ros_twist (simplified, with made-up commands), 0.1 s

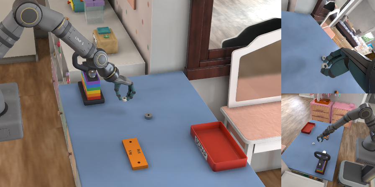R 576 47 105, 0 0 -100, 100 -1 0, 15, tips 14 25 104, 21 53 106, 5 53 105. Base. Camera 202 -1485 1081, 24 82 -52, 96 -27 2

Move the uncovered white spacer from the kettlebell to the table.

twist: {linear: {x: 0.035, y: -0.114, z: -0.181}, angular: {x: 0.00, y: 0.00, z: 0.00}}
gripper: {position: 0.001}
thumb: {thumb_x: 0.000, thumb_y: 0.000, thumb_z: 0.000}
index: {index_x: 0.000, index_y: 0.000, index_z: 0.000}
middle: {middle_x: 0.000, middle_y: 0.000, middle_z: 0.000}
cmd_vel: {linear: {x: 0.000, y: 0.000}, angular: {z: 0.00}}
